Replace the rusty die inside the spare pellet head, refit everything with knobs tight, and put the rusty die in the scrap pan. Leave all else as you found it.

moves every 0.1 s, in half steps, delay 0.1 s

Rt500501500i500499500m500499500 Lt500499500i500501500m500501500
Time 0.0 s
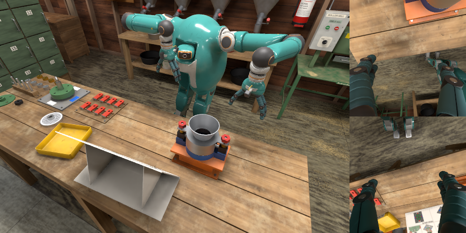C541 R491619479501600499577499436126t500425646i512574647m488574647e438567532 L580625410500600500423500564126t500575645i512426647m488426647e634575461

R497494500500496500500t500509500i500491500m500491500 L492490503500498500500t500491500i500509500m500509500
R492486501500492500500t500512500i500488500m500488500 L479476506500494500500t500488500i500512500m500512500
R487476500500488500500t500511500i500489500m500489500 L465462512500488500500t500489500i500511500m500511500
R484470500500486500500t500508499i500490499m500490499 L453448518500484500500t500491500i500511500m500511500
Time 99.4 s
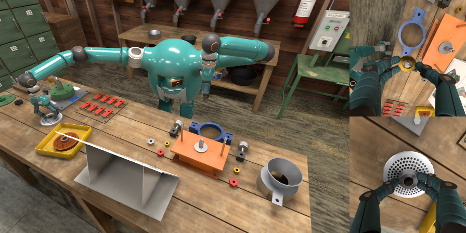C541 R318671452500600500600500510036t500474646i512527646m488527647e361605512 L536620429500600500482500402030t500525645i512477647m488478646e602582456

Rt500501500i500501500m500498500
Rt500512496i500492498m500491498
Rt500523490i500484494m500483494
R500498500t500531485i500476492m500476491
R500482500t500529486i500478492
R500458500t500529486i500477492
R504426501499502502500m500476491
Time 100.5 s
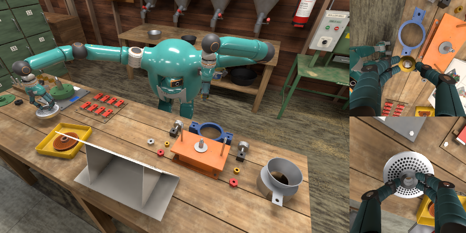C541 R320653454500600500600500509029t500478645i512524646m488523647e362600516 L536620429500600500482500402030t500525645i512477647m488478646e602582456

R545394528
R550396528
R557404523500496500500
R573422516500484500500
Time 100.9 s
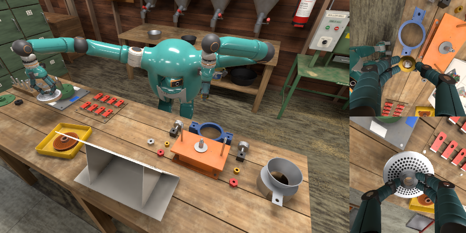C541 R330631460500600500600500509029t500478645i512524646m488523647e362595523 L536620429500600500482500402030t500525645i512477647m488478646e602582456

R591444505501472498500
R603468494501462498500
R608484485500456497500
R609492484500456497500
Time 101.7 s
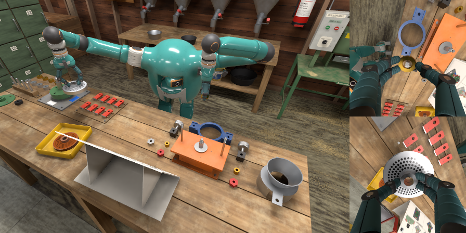C541 R369620458499600500584501554029t500478645i512524646m488523647e363592525 L536620429500600500482500402030t500525645i512477647m488478646e602582456

R609494484501456498500
R609494484501456498500
R608492485500456497500
R605494485498458499500
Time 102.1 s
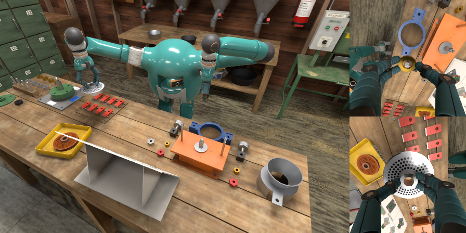C541 R397620454499600500557500582029t500478645i512524646m488523647e365589515 L536620429500600500482500402030t500525645i512477647m488478646e602582456

R598494487500462500500
R584492488501466498500e526484448
R572492491500470497500e525486456
R556492493498478499500e520492465
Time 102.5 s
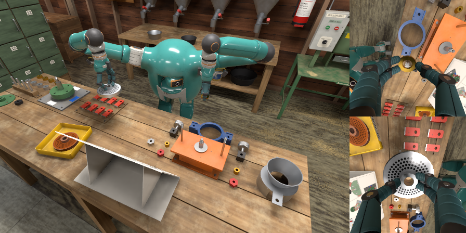C541 R418620451499600500530500595029t500478645i512524646m488523647e370587502 L536620429500600500482500402030t500525645i512477647m488478646e602582456

R541494496500484500500e517492475
R521492497
hold
hold
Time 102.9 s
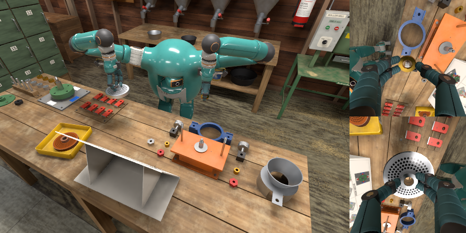C541 R428620450500600500518500598029t500478645i512524646m488523647e374585496 L536620429500600500482500402030t500525645i512477647m488478646e602582456

R500492500
hold
R502492501 B500502499
B501505498
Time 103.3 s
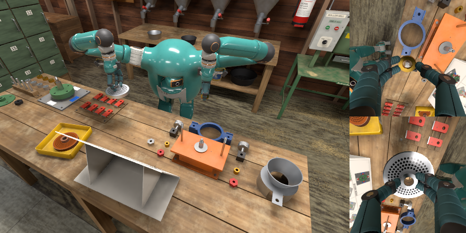C541 R427620449500600500518500598029t500478645i512524646m488523647e374585496 L536620429500600500482500402030t500525645i512477647m488478646e602582456

B502508497
B502512495
B503515494
B504518492
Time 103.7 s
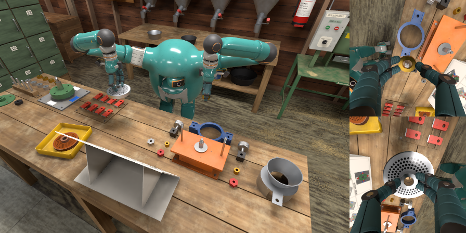C541 R430620449500600500519500598029t500478645i512524646m488523647e377585496 L538620427500600500481500402030t500525645i512477647m488478646e604582454

B504521491
B505524490
B506526489
B506528488
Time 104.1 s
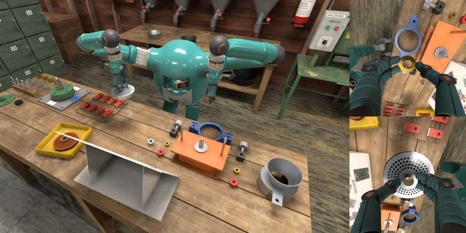C541 R435620448500600500521500598029t500478645i512524646m488523647e384585496 L542620424500600500479500402030t500525645i512477647m488478646e610582448

B506531487
B507533486
B507534486
B507535485
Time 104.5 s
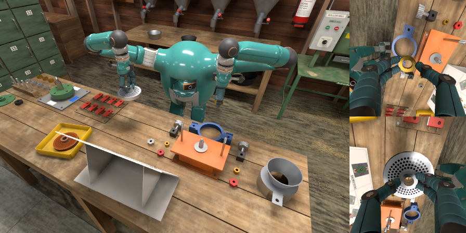C541 R443620445500600500525500597029t500478645i512524646m488523647e395585495 L550620417500600500475500403030t500525645i512477647m488478646e619582438

B508537484
B508538484
B508538484
Li500509497m500507498 B508538484
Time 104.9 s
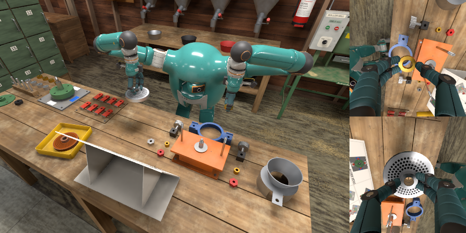C541 R455620441500600500530500595029t500478645i512524646m488523647e408585494 L560620407500600500470500405030t500525645i512477647m488478646e629582426

B508538484
B508538484
B508537485
B508536485
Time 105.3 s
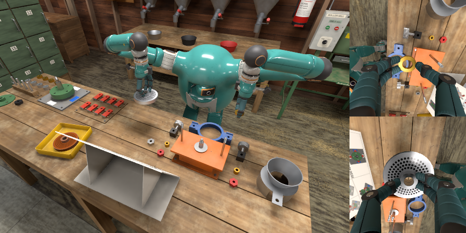C541 R466620437500600500535500594029t500478645i512524646m488523647e422585492 L570620398500600500465500406030t500525645i512477646m488478646e639582413

B507534485
B506532486
B506531487
B506529488
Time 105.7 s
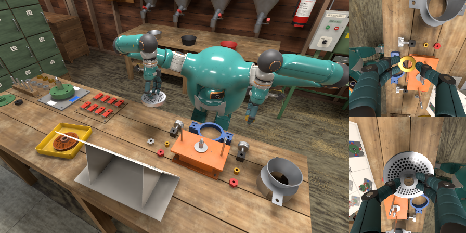C541 R476620432500600500539500592029t500478645i512524646m488523647e434585489 L577620388500600500461500408030t500525645i512477646m488478646e648582401

B506527489
B505524490
B504521491
B504518492
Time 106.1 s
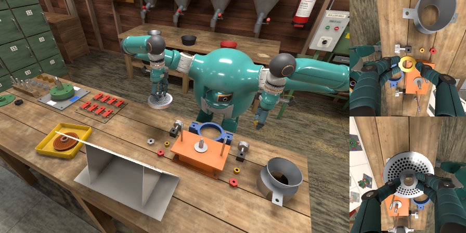C541 R484620428500600500543500591029t500478645i512524646m488523647e444585487 L583620381500600500458500409030t500525645i512477646m488478646e654582391

B503516493
B502513495
B502509496
B502505498
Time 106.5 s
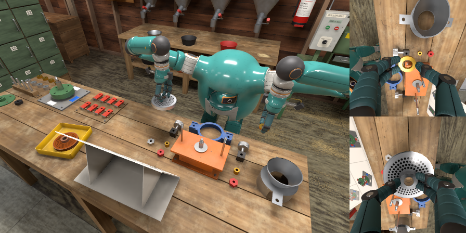C541 R488620426500600500544500590029t500478645i512524646m488523647e449585485 L587620377500600500456500410030t500525645i512477646m488478646e658582385

hold
hold
Rt500528487i500477491m500476490
hold
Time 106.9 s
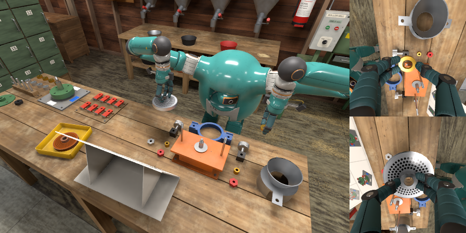C541 R489620425500600500545500589029t500478645i512524646m488523647e450585485 L587620376500600500455500410030t500525645i512477646m488478646e658582384

hold
hold
hold
R516492487
R532492472
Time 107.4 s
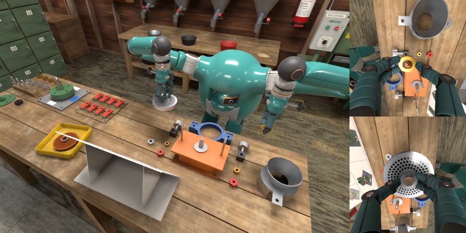C541 R489620425500600500545500589029t500478645i512524646m488523647e450585485 L587620376500600500455500410030t500525645i512477646m488478646e658582384

R548492454
R561492442
R572494432e544486419
R577494426e554484417
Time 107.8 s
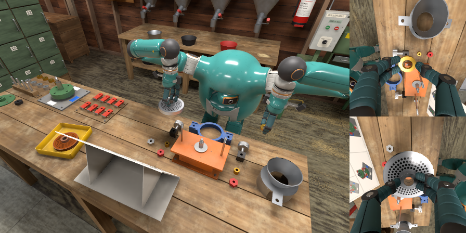C541 R496620418500600500545500589029t500478645i512524646m488523647e455584472 L587620376500600500455500410030t500525645i512477646m488478646e658582384

R578494425e561486418
R578494425e567492420
R578496425e574492424
R577498426e575498432
